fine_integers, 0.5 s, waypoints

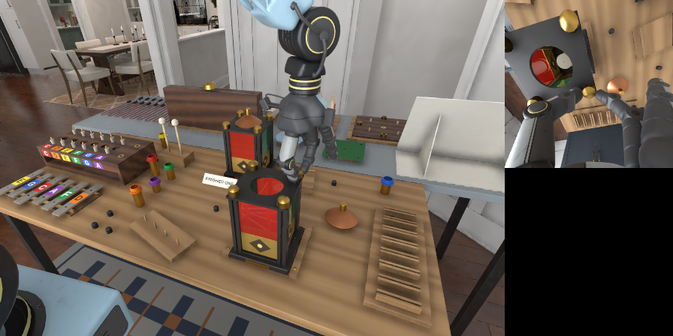R 538 -312 211, 0 0 -100, 91 -41 0, 21, tips 0 -23 175, 30 108 170, 0 21 178, -30 107 171. Base. Camera 11 -362 541, 81 25 -53, 27 -96 -4
53839,-31214,21073,-26335,-17077,-35,2099,0,-2289,17488,3034,10809,17022,0,2140,17773,-3034,10747,17054,0,0,0

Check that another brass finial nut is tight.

53857,-31209,21039,-26282,-17186,-75,2910,0,-2811,17488,3034,10837,17040,0,2448,17769,-3034,10653,17211,-4,-1,-1
